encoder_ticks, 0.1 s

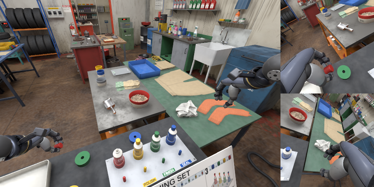R joints 130 71 -118 110 82 -64 38, 537 -343 1222, 1 0 -100, 100 4 1, 32, tips 15 23 124, 24 71 126, 6 71 125, -10 41 66, -22 40 59. L joints 77 94 -94 131 48 -48 78, 436 350 1058, 9 -27 -96, -95 -33 0, 18, tips 15 -31 124, 24 -64 125, 6 -64 125, -10 -43 56, -22 -42 51. Torso joints 813. Base. Head 0 35. Camera 138 0 1541, 82 0 -57, 0 -100 0
3522,2854,701,3298,2986,1320,2485,32,15,23,124,24,71,126,6,71,125,-10,41,66,-22,40,59,2927,3119,982,3544,2599,1507,2940,18,15,-31,124,24,-64,125,6,-64,125,-10,-43,56,-22,-42,51,813,0,0,2048,2048,2447

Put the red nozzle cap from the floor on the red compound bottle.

3521,2854,701,3298,2986,1320,2485,33,16,24,124,24,71,125,6,71,125,-10,41,66,-22,40,59,2902,3089,954,3493,2611,1667,2966,4,16,-39,122,23,-59,124,6,-61,124,-10,-43,56,-22,-42,51,813,0,0,2048,2049,2448
